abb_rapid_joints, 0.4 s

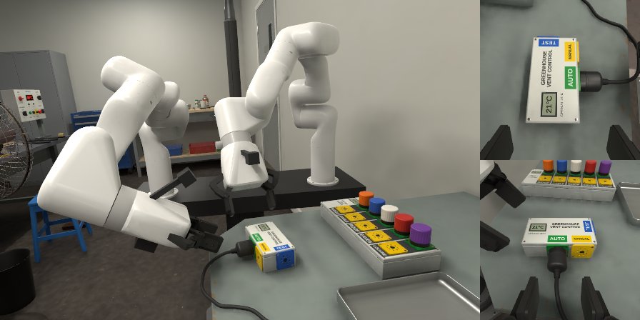R joints 25 55 -37 73 84 98 -128, 662 -100 70, -19 84 -51, 97 22 0, 43. L joints 39 21 1 113 -55 35 97, 559 -4 75, 58 13 -81, 22 -97 0, 89. Camera 1152 -42 337, -97 3 -25, 5 100 -7
T_ROB_R: MoveAbsJ [24.7,55.5,-36.9,73.1,83.6,97.6,-128.4], vmax, fine, tool0;
T_ROB_R: g_MoveTo 43.4;
T_ROB_L: MoveAbsJ [39.2,20.8,0.9,113.4,-55.5,35.2,96.7], vmax, fine, tool0;
T_ROB_L: g_MoveTo 89.0;

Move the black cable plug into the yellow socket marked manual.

T_ROB_R: MoveAbsJ [29.2,55.4,-37.3,76.9,85.5,94.4,-129.5], vmax, fine, tool0;
T_ROB_L: MoveAbsJ [38.2,27.0,-1.7,111.5,-60.0,30.3,100.2], vmax, fine, tool0;
